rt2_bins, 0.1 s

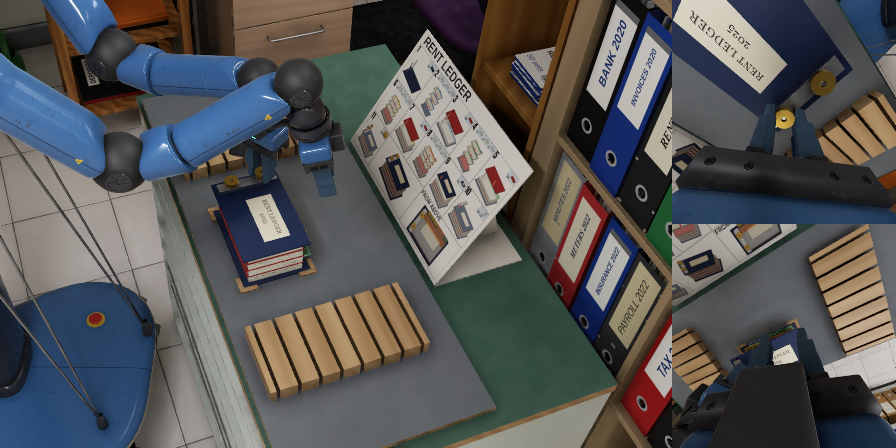R 654 -146 240, 23 3 -97, 7 -100 -1, 34. L 537 -9 121, 0 0 -100, -82 58 0, 24. Base. Camera 600 -1176 1309, 5 66 -75, 100 -2 5

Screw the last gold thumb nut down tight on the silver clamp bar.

0 128 128 128 128 128 128 163 128 128 129 128 128 82 255 128 128 128
